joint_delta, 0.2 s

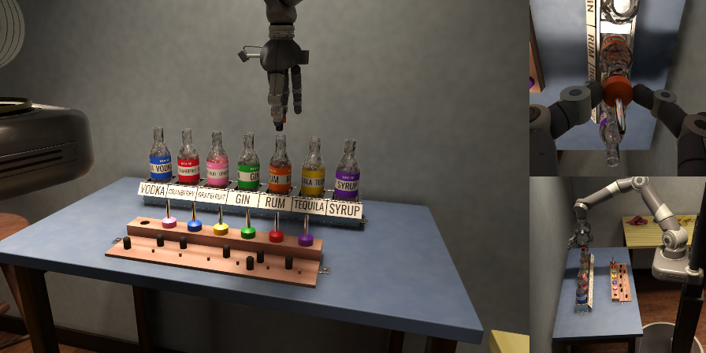R joints 42 46 50 89 -57 71 -20, 670 -84 266, 5 2 -100, 95 30 5, 26, tips 0 -26 175, 30 94 177, 0 24 177, -30 100 175. Torso joints 875. Camera -139 -516 406, 82 48 -31, 51 -86 1

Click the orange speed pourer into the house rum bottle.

R496503496492498499499485t500510497i500500500m500483494r500500500
